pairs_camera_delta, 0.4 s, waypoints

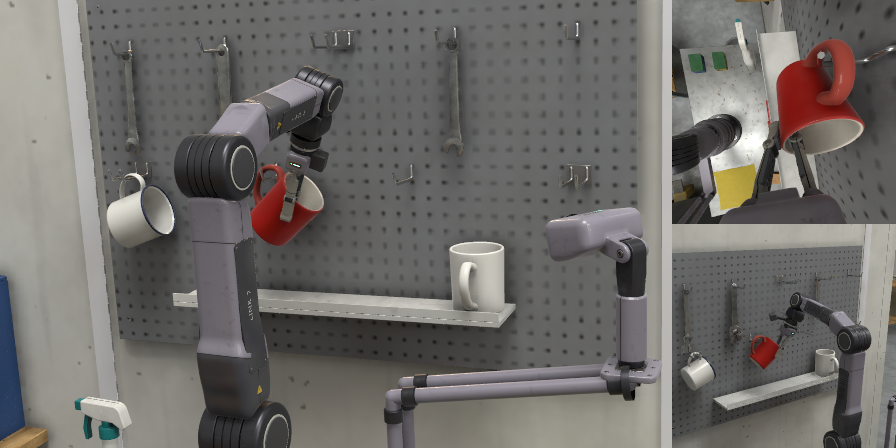R -71 -24 1709, -22 84 50, 28 -43 86, 6. Camera 1791, -6 -98 -21

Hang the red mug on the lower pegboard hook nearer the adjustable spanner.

position x=-5 y=+18 z=+11 rotation rx=+6.2 ry=-7.2 rz=+12.4 grip=-5
